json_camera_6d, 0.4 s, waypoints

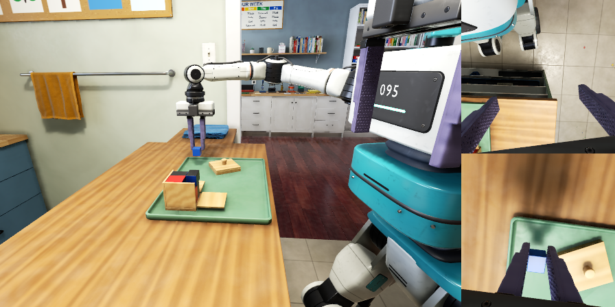R -123 -27 908, 1 94 33, 99 3 -10, 27. L 204 -21 301, 1 94 33, 10 33 -94, 128. Base. Camera 350, -1 -94 -33
{"right": {"position": [-0.123, -0.027, 0.908], "rotation": [0.100, -0.330, 0.939, 0.995, 0.026, -0.097], "gripper": 0.027}, "left": {"position": [0.204, -0.021, 0.301], "rotation": [0.995, -0.042, 0.086, 0.095, 0.328, -0.940], "gripper": 0.128}, "base": [0.000, 0.000, 0.000]}

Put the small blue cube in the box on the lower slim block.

{"right": {"position": [-0.100, -0.019, 0.749], "rotation": [0.091, -0.330, 0.940, 0.996, 0.023, -0.089], "gripper": 0.023}, "left": {"position": [0.205, -0.021, 0.300], "rotation": [0.995, -0.042, 0.086, 0.095, 0.329, -0.940], "gripper": 0.128}, "base": [0.000, 0.000, 0.000]}
